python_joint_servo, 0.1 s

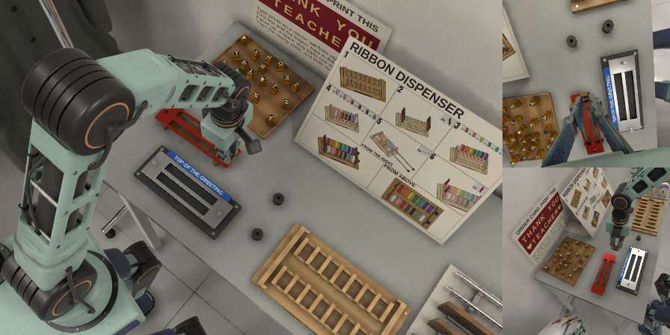R joints -10 23 3 120 -1 36 -94, 436 94 98, 1 1 -100, -95 -31 -2, 14. Torso joints 363. Camera 171 -299 1129, 25 30 -92, 81 -59 3
arm.servo_j([-0.182, 0.404, 0.049, 2.088, -0.023, 0.634, -1.646])
arm.gripper.move(0.014)
torso.move(0.363)

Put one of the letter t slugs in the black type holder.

arm.servo_j([-0.143, 0.307, 0.044, 2.257, -0.016, 0.574, -1.658])
arm.gripper.move(0.009)
